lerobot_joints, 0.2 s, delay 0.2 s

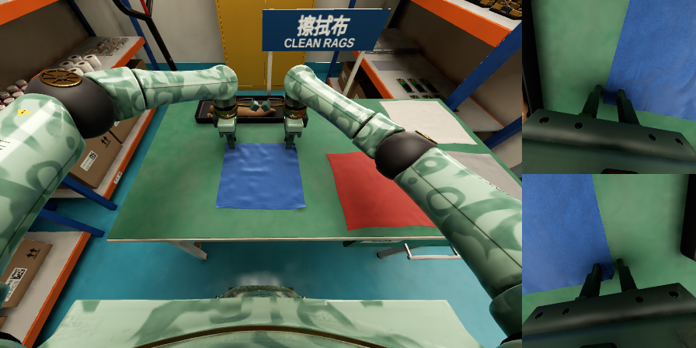R joints 79 10 -64 57 100 -117 -10, 617 -97 813, -2 1 -100, 100 1 -2, 29. L joints 101 11 -110 58 126 -87 -19, 618 102 813, -2 0 -100, -100 -1 2, 29. Torso joints 243. Base. Head 0 56. Camera 178 0 1264, 56 0 -83, 0 -100 0
{"right_j1.pos": 79.3, "right_j2.pos": 9.6, "right_j3.pos": -64.0, "right_j4.pos": 57.2, "right_j5.pos": 99.8, "right_j6.pos": -117.5, "right_j7.pos": -9.8, "right_grip.pos": 26, "left_j1.pos": 100.8, "left_j2.pos": 11.5, "left_j3.pos": -110.0, "left_j4.pos": 57.9, "left_j5.pos": 126.0, "left_j6.pos": -86.7, "left_j7.pos": -19.3, "left_grip.pos": 26, "t1.pos": 242.6, "forward.pos": 0.0, "left.pos": 0.0, "turn_left.pos": 0.0, "pan.pos": 0.0, "tilt.pos": 56.1}

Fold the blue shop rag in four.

{"right_j1.pos": 79.2, "right_j2.pos": 9.5, "right_j3.pos": -64.0, "right_j4.pos": 56.9, "right_j5.pos": 100.1, "right_j6.pos": -117.6, "right_j7.pos": -9.9, "right_grip.pos": 23, "left_j1.pos": 100.7, "left_j2.pos": 11.6, "left_j3.pos": -110.0, "left_j4.pos": 58.2, "left_j5.pos": 125.8, "left_j6.pos": -86.5, "left_j7.pos": -19.2, "left_grip.pos": 24, "t1.pos": 242.1, "forward.pos": 0.0, "left.pos": 0.0, "turn_left.pos": 0.0, "pan.pos": 0.1, "tilt.pos": 56.1}
